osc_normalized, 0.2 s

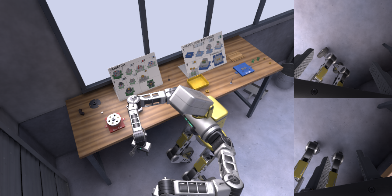R 430 -43 135, 0 0 -100, 61 -79 0, 52. L 472 308 285, 0 0 -100, 61 -80 0, 110. Base. Camera 592 527 1371, -25 -59 -77, -87 49 -9

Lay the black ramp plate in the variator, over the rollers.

[0.000, 0.000, 0.000, 0.000, 0.000, 0.000, 0.06, 0.000, 0.000, 0.000, 0.000, 0.000, 0.000, -1.00, 0.338, 0.002, -0.009]
